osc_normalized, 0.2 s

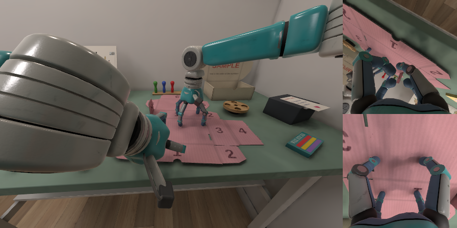R 550 -98 864, 0 1 -100, 71 71 1, 105, tips 0 -60 123, 58 0 123, 0 59 123, -61 0 122. L 369 10 905, 60 -25 -76, -70 30 -65, 5, tips 0 -2 122, 19 0 91, 0 -20 91, -19 0 91. Base. Head -3 30. Camera 164 -5 1104, 87 -5 -50, -5 -100 0

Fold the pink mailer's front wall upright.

[0.000, 0.000, 0.000, 0.000, 0.000, 0.000, -0.64, 0.000, 0.000, 0.000, 0.000, 0.000, 0.000, 0.000, 0.000, 0.000, 0.000, 0.000, 0.000, -0.118, 0.013, -0.002, -0.013, -0.001, 0.000, 0.91, 0.000, 0.000, 0.000, 0.000, 0.000, 0.000, 0.000, 0.000, 0.000, 0.000, 0.000, 0.000, 0.000, 0.000, 0.000, 0.000, 0.000]
